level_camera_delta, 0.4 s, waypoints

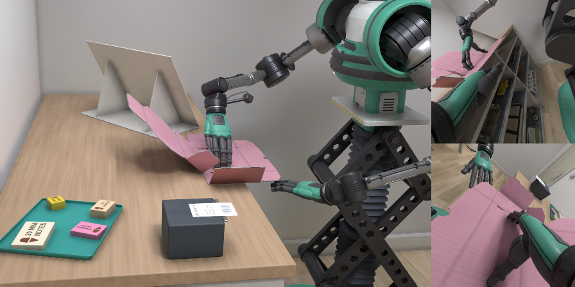R 43 541 1474, 0 100 -2, 15 -2 -99, 96, tips 14 -32 111, 21 124 112, 4 125 112, -12 125 110, -29 121 89. L 258 621 1308, -23 93 30, 55 37 -75, 28, tips 56 -104 75, 27 -141 101, 4 -153 102, -18 -145 97, -40 -122 85. Base. Camera 1403, 1 31 95, 100 -5 0

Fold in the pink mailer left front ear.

R502518503505500499500t502503502i500500500m500499504r500500500l500500500 L497488495500502499500t499500500i501497496m500500500r500501500 B500500500
